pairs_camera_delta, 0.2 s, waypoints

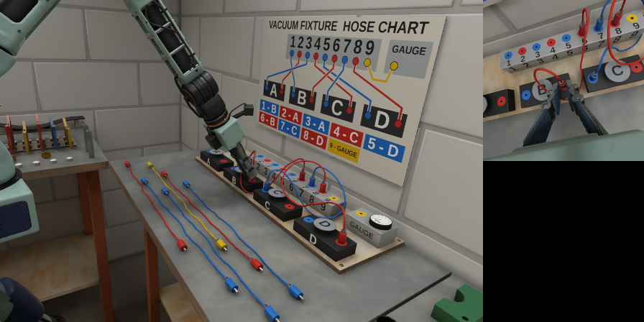R 19 27 941, 42 70 58, 53 34 -78, 14. Base. Camera 1287, 6 -93 -36

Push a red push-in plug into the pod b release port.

position x=-3 y=+7 z=+2 rotation rx=-0.1 ry=-0.3 rz=+0.0 grip=-14 | base forward=+0 left=+0 turn_left=+0.0
